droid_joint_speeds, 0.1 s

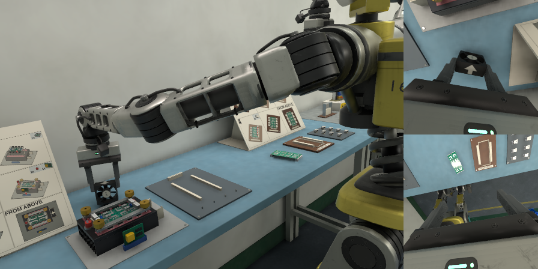R joints -6 120 33 123 -51 94 -136, 298 -286 362, 0 0 -100, 0 -100 0, 110. L joints 66 38 -59 42 66 -86 -27, 565 414 61, 0 0 -100, 45 90 0, 59. Torso joints 430. Base. Camera -232 709 428, 73 -62 -28, -66 -75 -7

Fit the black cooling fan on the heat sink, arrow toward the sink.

[0.00, 0.00, 0.00, 0.00, 0.00, 0.00, 0.01, 0.00, 0.08, 0.42, 0.09, 0.90, 0.10, -0.49, -0.20, 0.56, 0.000, 0.000, 0.000, 0.00]
